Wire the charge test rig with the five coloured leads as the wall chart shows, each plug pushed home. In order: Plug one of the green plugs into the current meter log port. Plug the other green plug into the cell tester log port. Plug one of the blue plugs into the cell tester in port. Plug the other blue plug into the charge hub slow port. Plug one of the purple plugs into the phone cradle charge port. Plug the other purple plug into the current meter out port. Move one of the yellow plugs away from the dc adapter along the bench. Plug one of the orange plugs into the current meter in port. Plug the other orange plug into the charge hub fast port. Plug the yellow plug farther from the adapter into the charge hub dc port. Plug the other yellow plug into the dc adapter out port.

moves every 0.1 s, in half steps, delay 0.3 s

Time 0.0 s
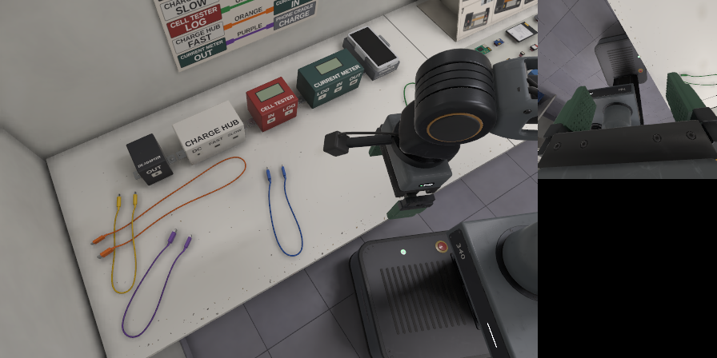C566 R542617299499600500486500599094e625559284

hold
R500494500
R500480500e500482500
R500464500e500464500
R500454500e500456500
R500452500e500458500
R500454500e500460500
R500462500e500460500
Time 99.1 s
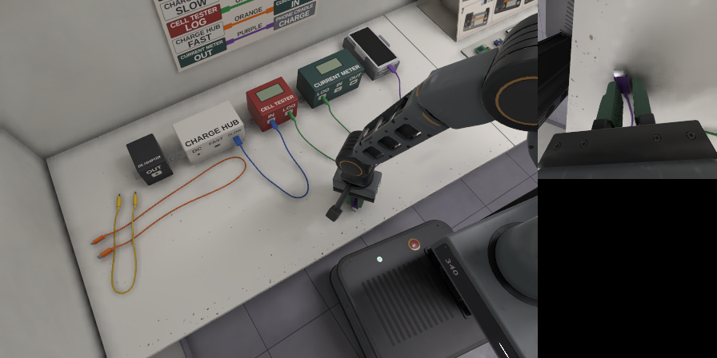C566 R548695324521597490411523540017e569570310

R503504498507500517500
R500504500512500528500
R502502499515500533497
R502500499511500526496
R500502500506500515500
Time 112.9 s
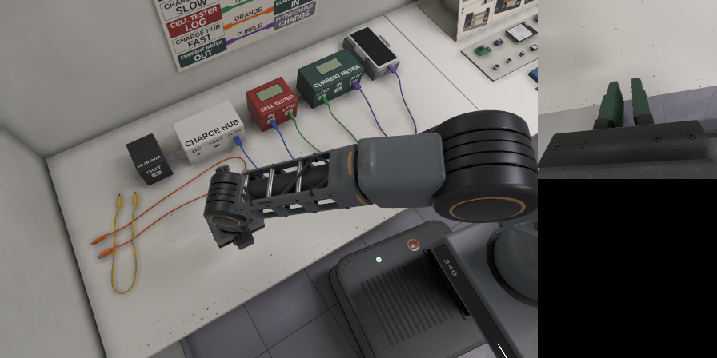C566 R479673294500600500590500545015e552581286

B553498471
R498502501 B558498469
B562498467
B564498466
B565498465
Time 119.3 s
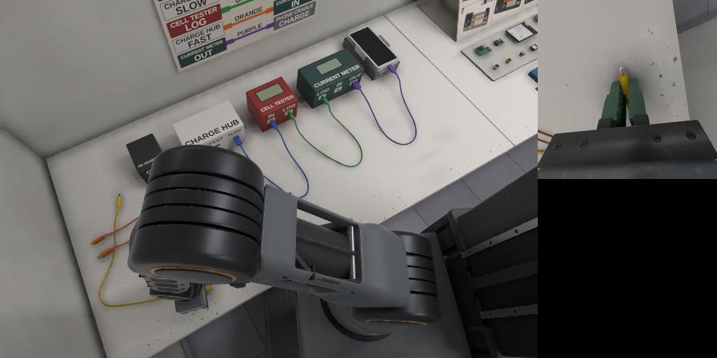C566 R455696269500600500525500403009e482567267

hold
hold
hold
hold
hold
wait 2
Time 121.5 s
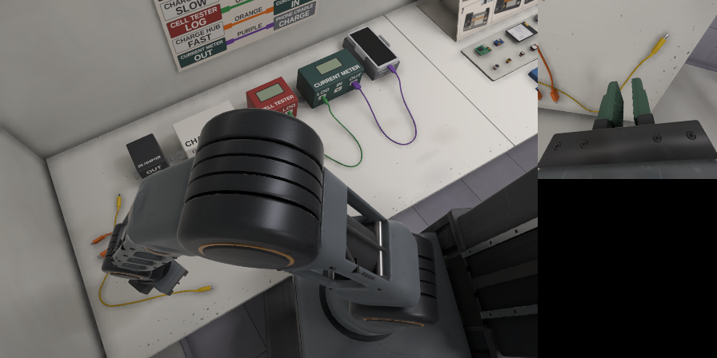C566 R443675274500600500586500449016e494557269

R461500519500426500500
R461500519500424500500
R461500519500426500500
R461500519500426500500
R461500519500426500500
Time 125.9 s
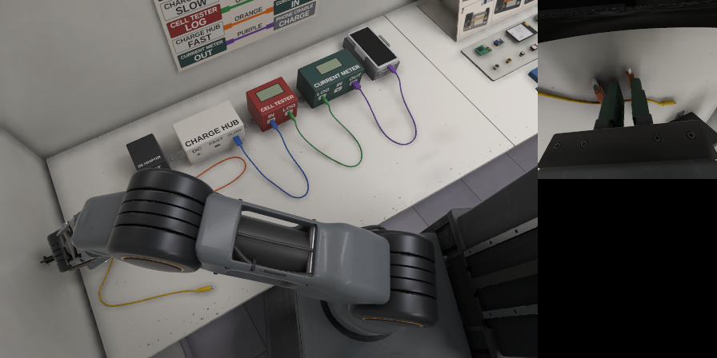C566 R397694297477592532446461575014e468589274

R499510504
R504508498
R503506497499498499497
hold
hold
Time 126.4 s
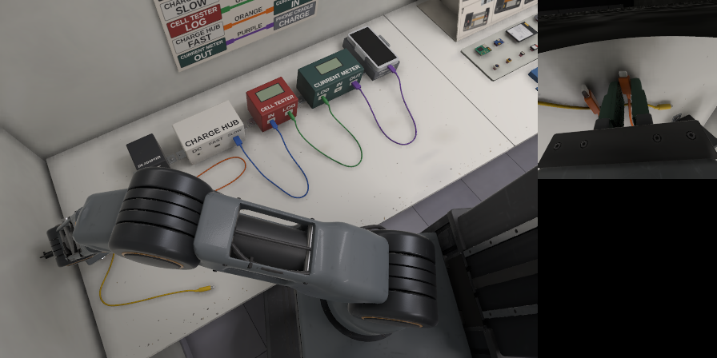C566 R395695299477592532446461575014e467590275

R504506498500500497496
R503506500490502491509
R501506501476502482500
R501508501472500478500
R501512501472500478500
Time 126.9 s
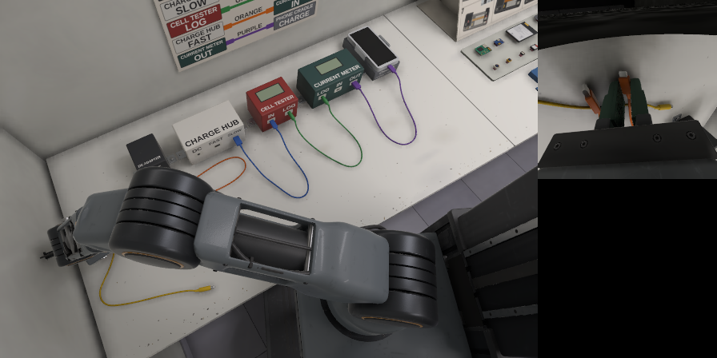C566 R395695299477592531446461574012e467590275

R501514501470500479500
R500510500473500482500
R500508500484500488500
hold
hold
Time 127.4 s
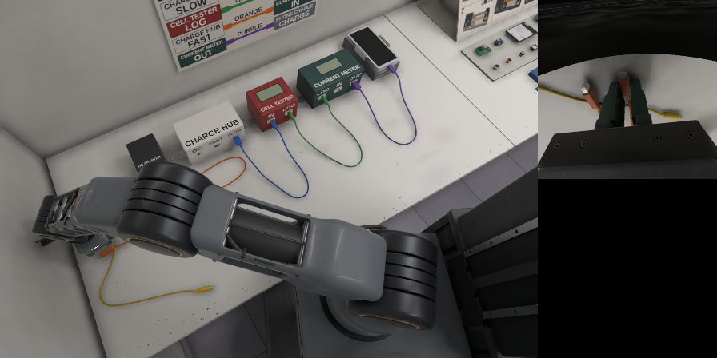C566 R395696299495600507441491581013e465598281

R500506500500500500504
hold
hold
hold
hold
hold
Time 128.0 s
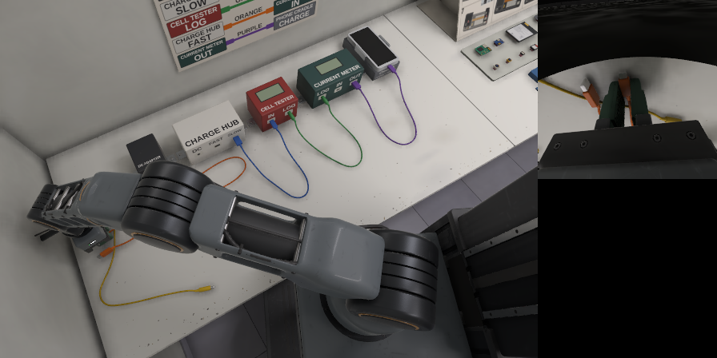C566 R395696299499600500441500581012e465601282

R501502501
R503484503501502499500
R506460505501506499500
R515430510500516500500
R529414518500526500500
R540424525499534499500
R546444530499540499500
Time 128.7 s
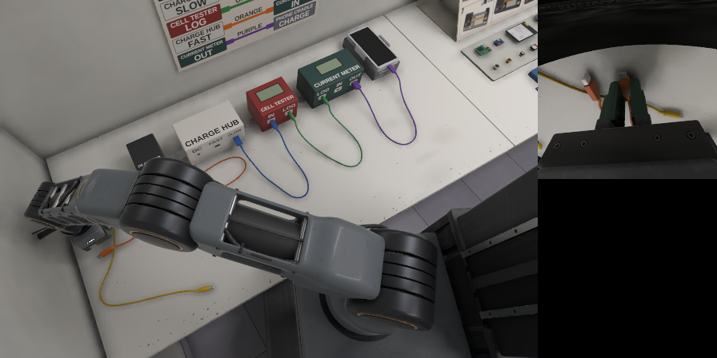C566 R396692300500600501443500582012e466598282

R556462542500552500500
R568474553500566500500
R576480559500572500500
R577484561500574500500
R578484559501574499500
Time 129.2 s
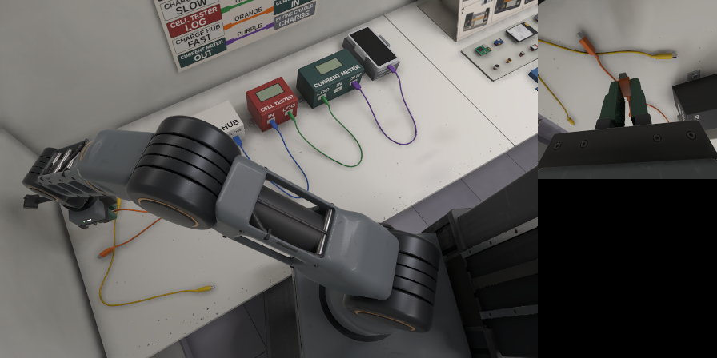C566 R410674309499600500482500598012e478577287

R578484559500574497500
R578484559499574499500
R579484562500572500500
R581486562501568499500
R584490559501560499500
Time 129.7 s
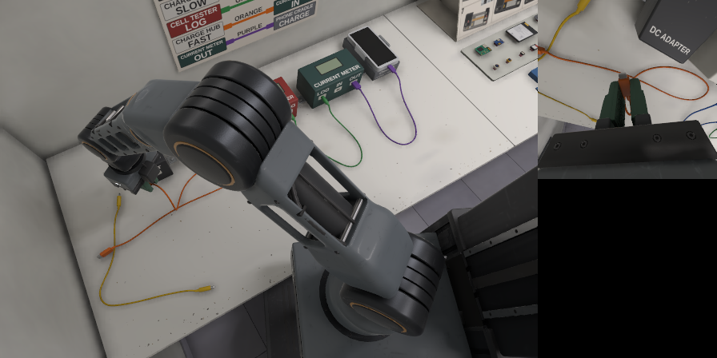C566 R429670324500600500545500589012e488569292

R585492557501552499500
R587492556500544500500
R588496555500536500500
R589500553501528499500
R592502550501518499500
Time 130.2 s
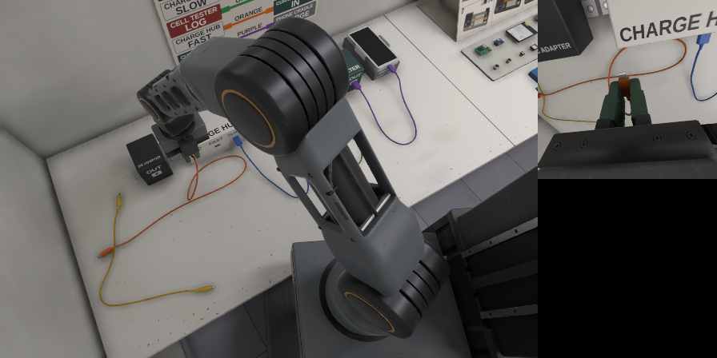C566 R452667341500600500589500547012e500562298

R592504547500510500500
R592508547500500500500
R593510546500494497500
R595510544500492497500
R592510544500490500500
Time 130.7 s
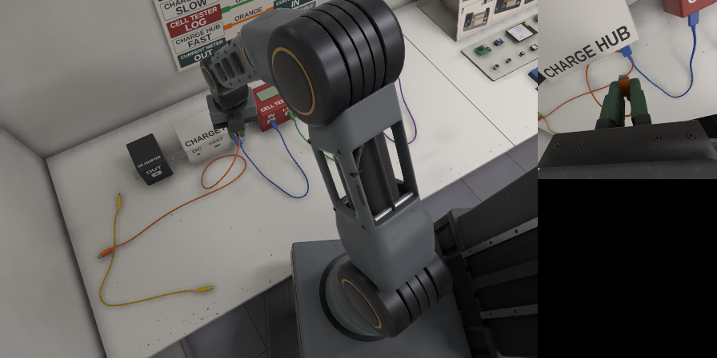C566 R478667356499600500597501524012e512560304

R593512546500490500500
R595512544500490500500
R595510544501490499500
R593510546501490499500
R592512544500490500500
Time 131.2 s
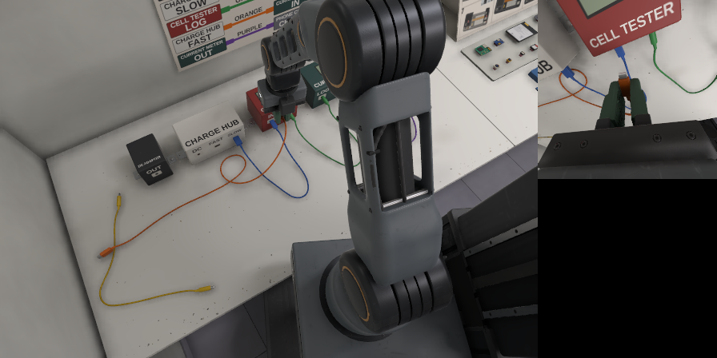C566 R504670369500600499595501531012e523561312

R593512546500490500500
R596510546501490499500
R595510544501490499500
R592510544500490500500
R587510543500492500500
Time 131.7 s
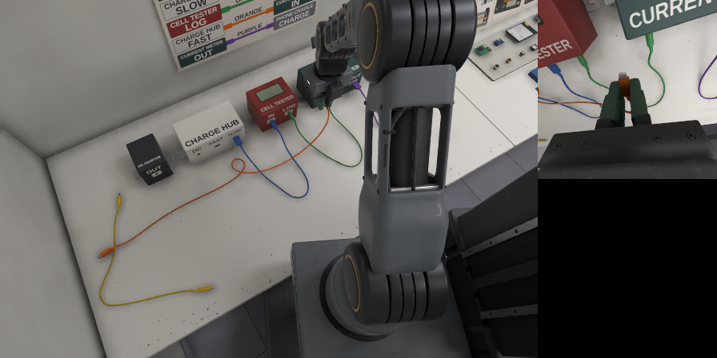C566 R530673382499600499592501540012e535566320

R567508533501494499500
R545506522501496499500
R522504509
hold
hold
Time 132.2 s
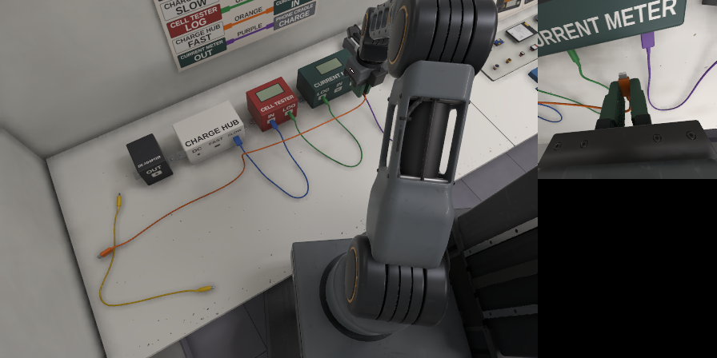C566 R554675393500600500588500547012e546574326

hold
hold
hold
hold
R487508502500498500490
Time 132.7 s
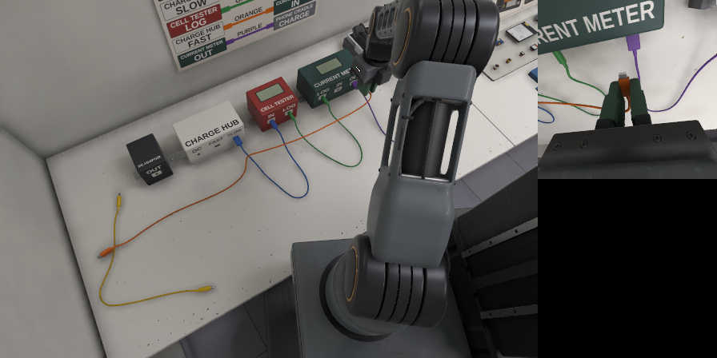C566 R557676394500600500588500548012e547576327

R475520504
R463532505
R458536505
R465534503
R476530503
R486522504
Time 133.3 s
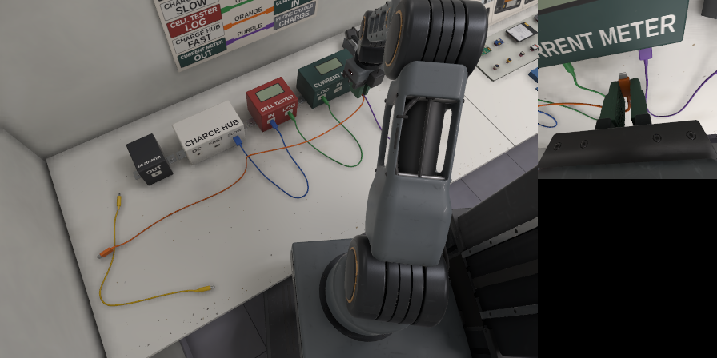C566 R552680395500600500587500549012e545578329

R491512508
R493504510
R493500510
R491498513
R491498516
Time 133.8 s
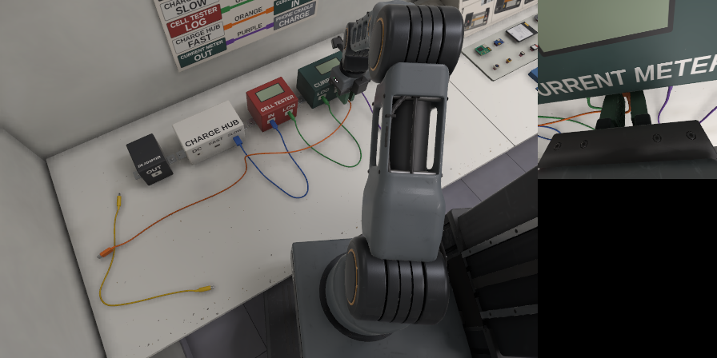C566 R546687396500600500587500549011e542583332

hold
R494498513
hold
hold
R494498513
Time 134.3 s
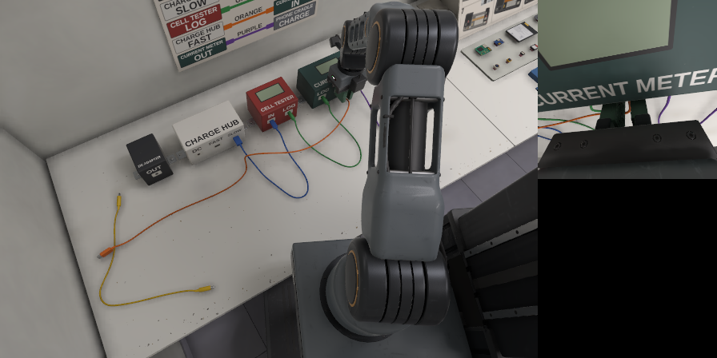C566 R545687398500600499587500549011e542584333

R491498516
R490498518
hold
hold
R496498507
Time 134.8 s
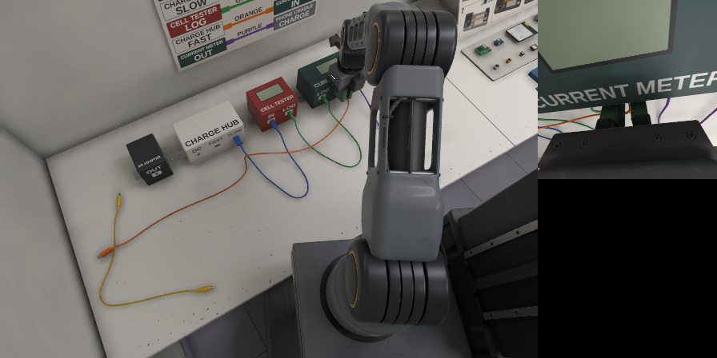C566 R545687398500600498587501549011e541585333

R500498500
R501498499
R500498497500500500512
R500498497500500500500
hold
hold
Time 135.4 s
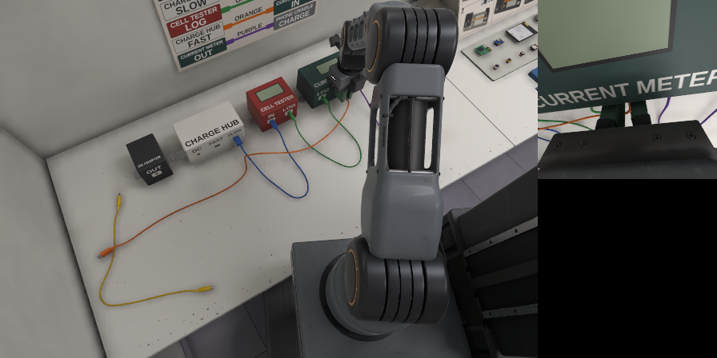C566 R545687398500600500587500549011e542584333

hold
hold
R500498500500500500477
hold
R500500500
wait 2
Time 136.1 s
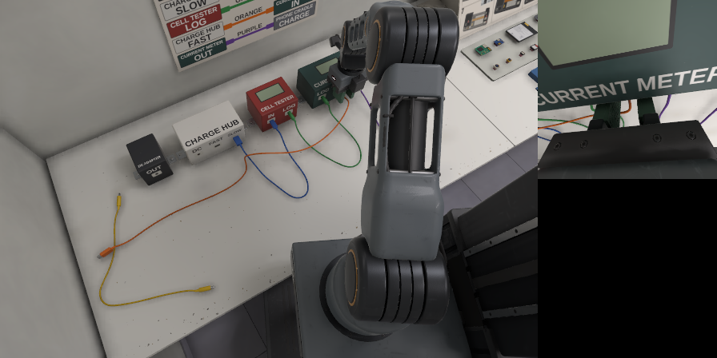C566 R545687398500600500587500549023e542583333

hold
hold
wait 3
R496500504
R495500509
R492500515
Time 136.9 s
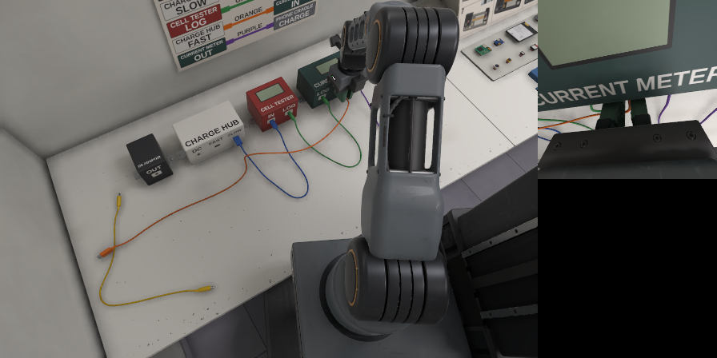C566 R545687398500600500587500549011e542584333

R491500519
hold
hold
R498502506
R502500494
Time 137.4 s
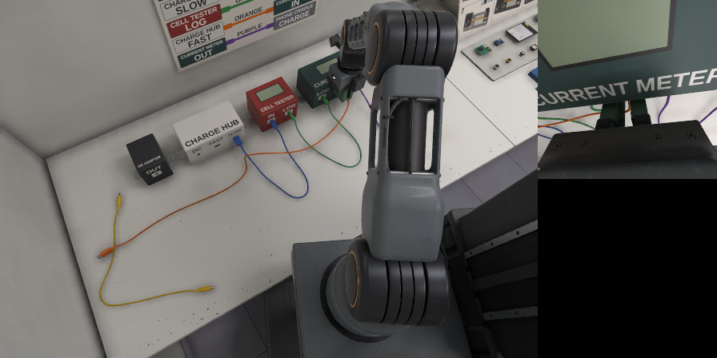C566 R545687398501600498587501549011e542585333

R505498491
hold
R500496497
R497496503
R496496507
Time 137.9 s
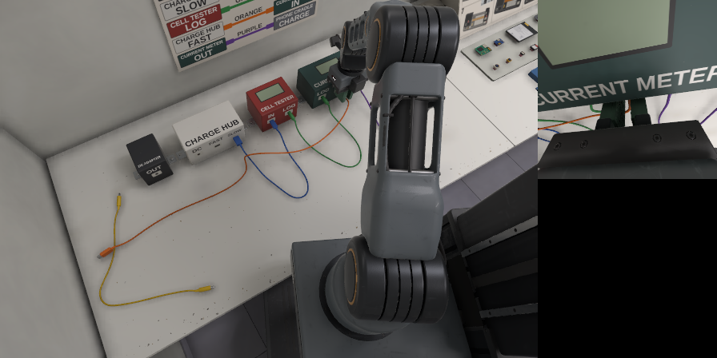C566 R545687398500600501587499549011e542583332

R495496509
hold
hold
R492498515
R491498519
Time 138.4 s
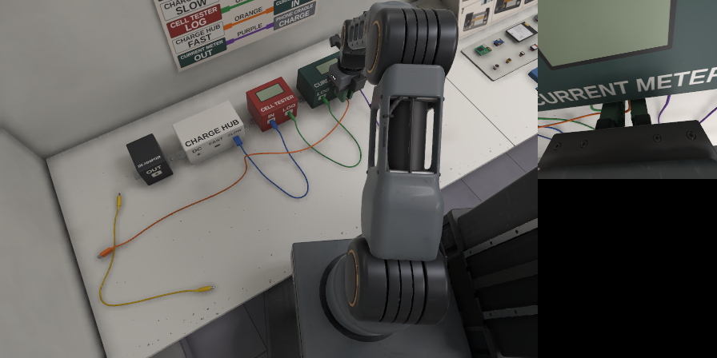C566 R545687398501600498587500549011e542584333

R491498519
hold
R491498519
hold
R491498516
R498498506
R502498494
R505500491
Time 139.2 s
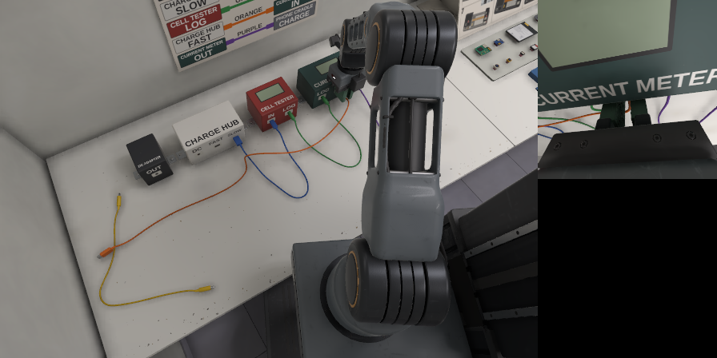C566 R545687398501600498587501549011e541585333

R504504493
R500504497
R497504503
R496504504
R496504507
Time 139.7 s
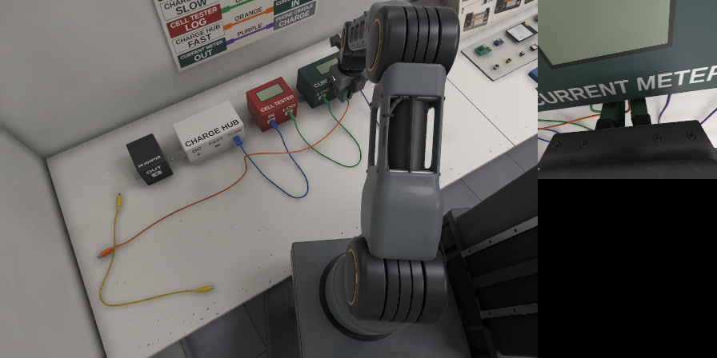C566 R545687398500600501587499549011e542583332

R495504509
hold
hold
R501504499
R506504490
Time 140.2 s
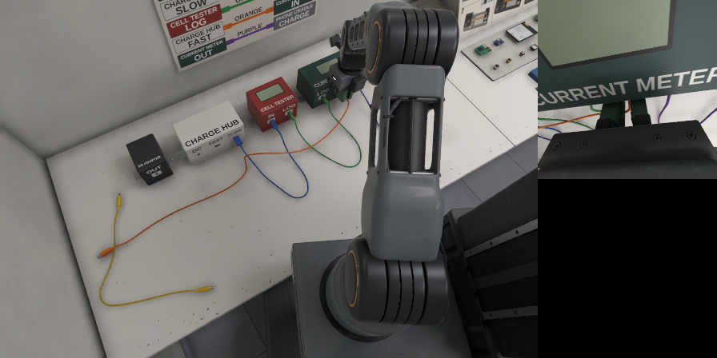C566 R545687398500600499587500549011e542584333

R510504482
R513504477
R510502480
R503502494
hold
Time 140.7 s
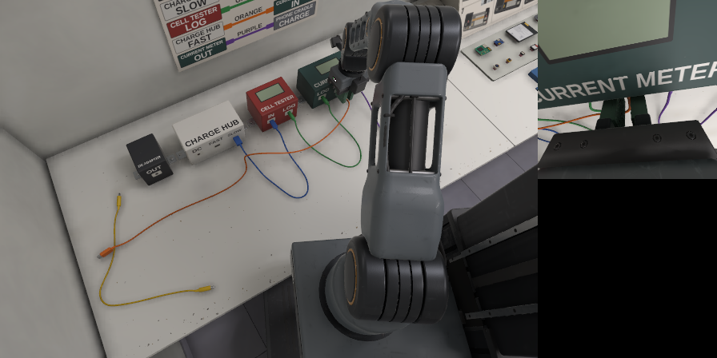C566 R546687396500600501587500549011e542582332

hold
R509492481
R522488461
R535494437
R540508428
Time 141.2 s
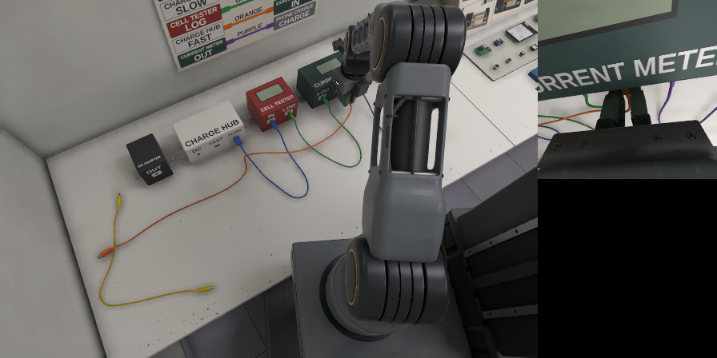C566 R547687394500600500587500549011e543582332

R531522442
R518532465
R508536485
R501532496
R500520500
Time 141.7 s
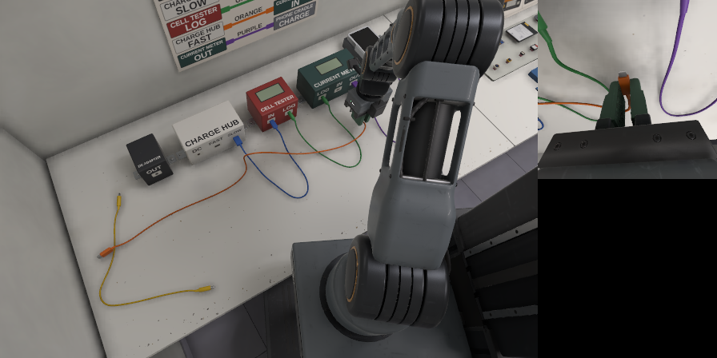C566 R555689379500600500587500548011e547574326

hold
hold
hold
R500500500500500500509
hold
R500504500
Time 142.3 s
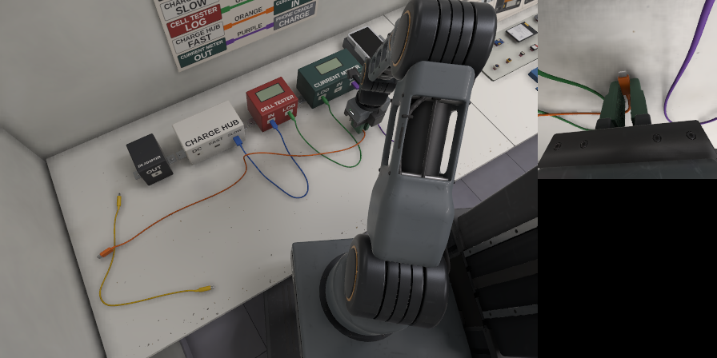C566 R556695378500600500587500549011e548578328

R500508500
R500510500
R500510500
hold
R500506500500500500509
hold
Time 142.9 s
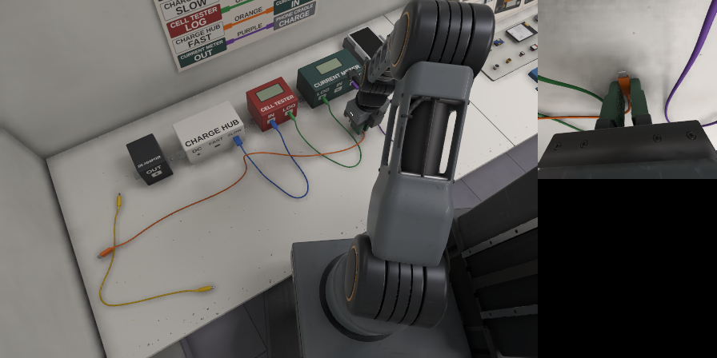C566 R556696378500600500587500549012e548578329

hold
R500506500500500500504
R500502500
R499482501
R500456506
R501428517
R503412532
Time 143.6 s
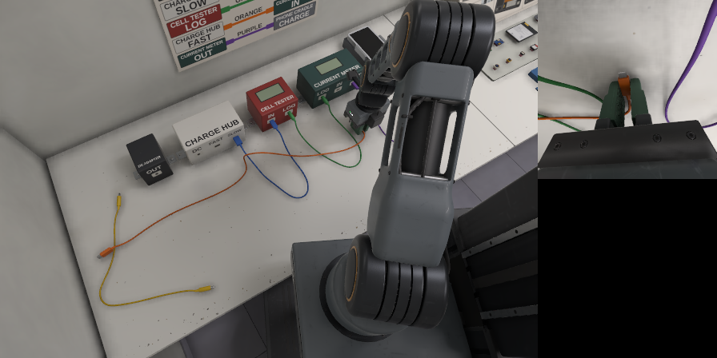C566 R556697378500600501587500549012e548578329

R505424558
R506448578
R505476572
R504494552500500500500
R501500525
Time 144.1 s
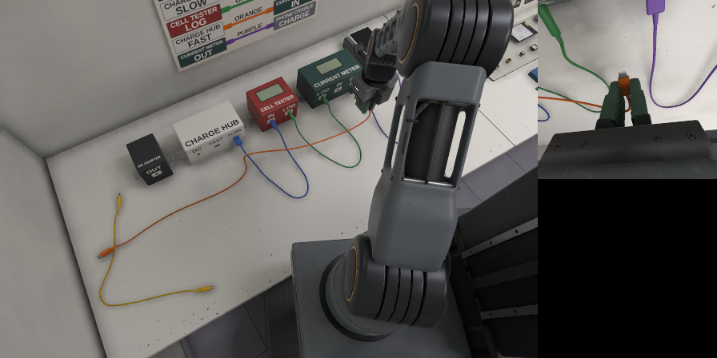C566 R556678385500600501587500549012e547572324

hold
hold
hold
R487510499500500500490
R474522496
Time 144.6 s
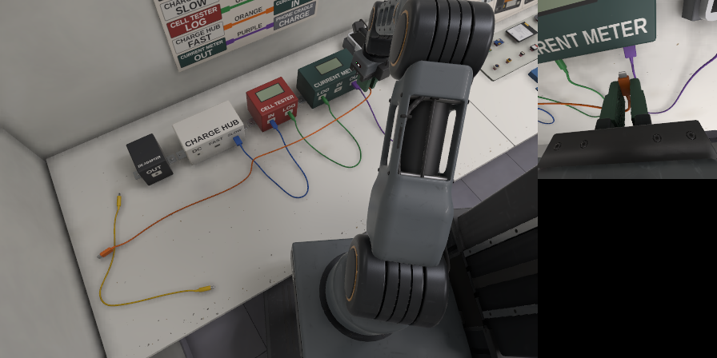C566 R557675397500600500587500549012e548577328

R463534494
R457540494
R463536496
R476530500
R485520502
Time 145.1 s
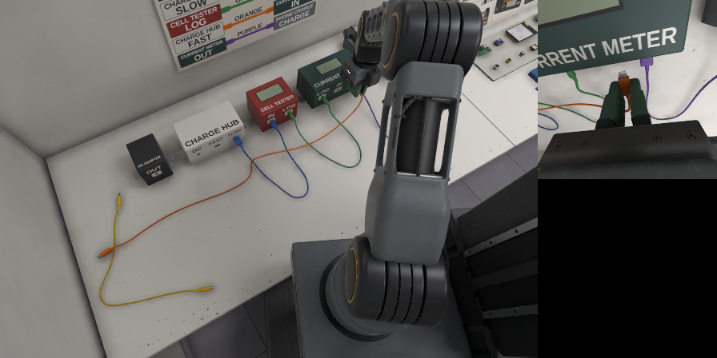C566 R551681396500600500587500549011e545579330

R489510506
R492504509
R494502513
R491500516
R490500518
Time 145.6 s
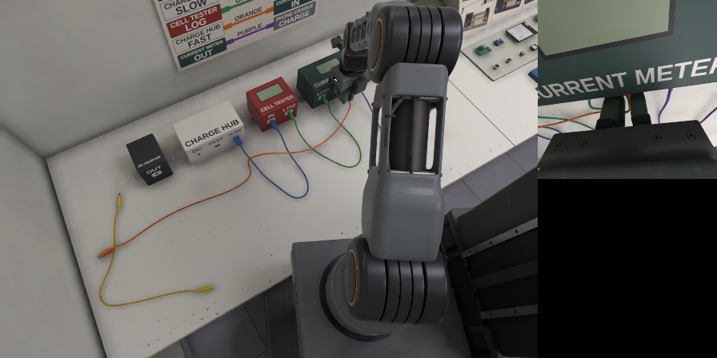C566 R545687397500600500587500548012e542583332

R491500516
hold
hold
R492500515
R491500519
hold
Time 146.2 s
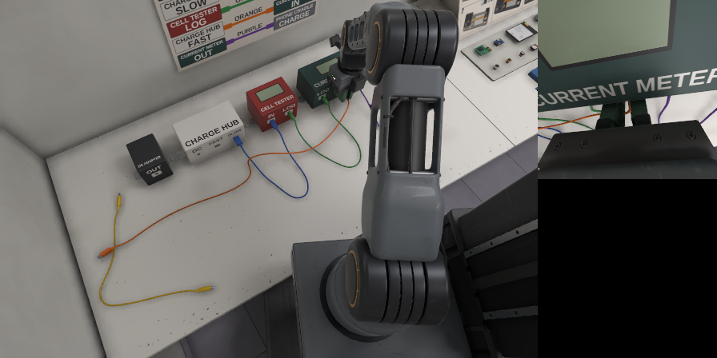C566 R545687398500600499587500549011e542584333

hold
R498500506
R504500493
R505498491
R504496490
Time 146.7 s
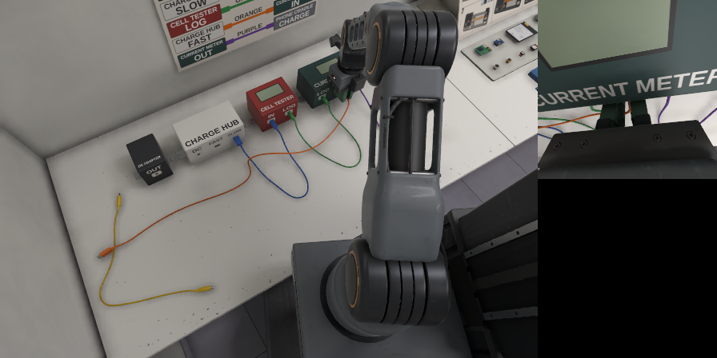C566 R545687398500600499587501549011e542585333

R500496494
R499496501
R496496504
R496496507
R496496507
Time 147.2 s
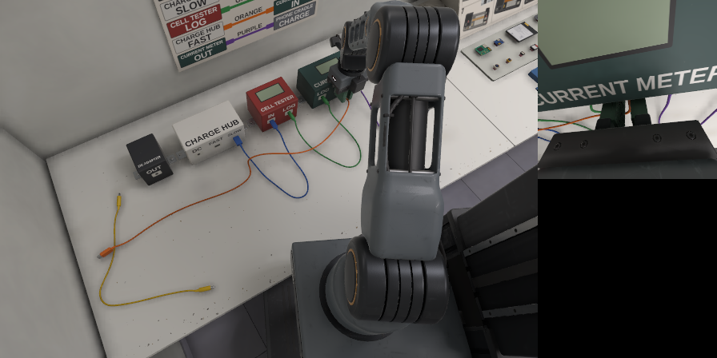C566 R545687398500600500587500548011e542583332

R495496509
hold
hold
R494496513
R491496519
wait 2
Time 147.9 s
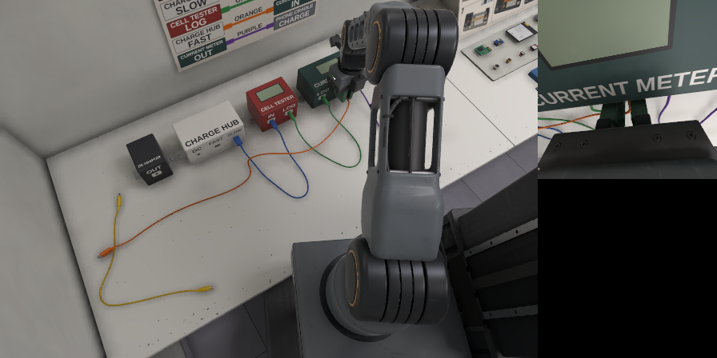C566 R545687398500600499587500549011e542584333

R499496504
R504498493
R504500490
R504502490
R501502496
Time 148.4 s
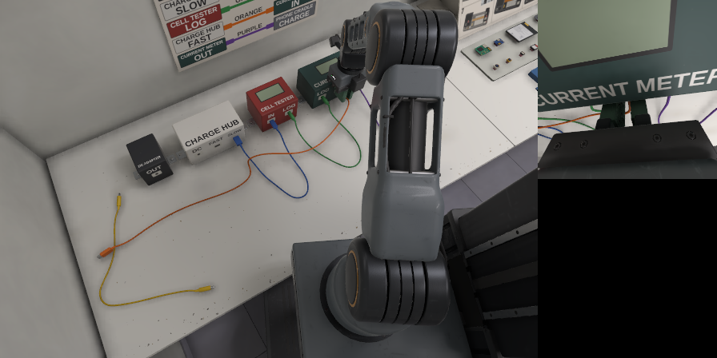C566 R545687398500600499587500549011e542584333

R497502503
R496502504
R496504507
R495504509
hold
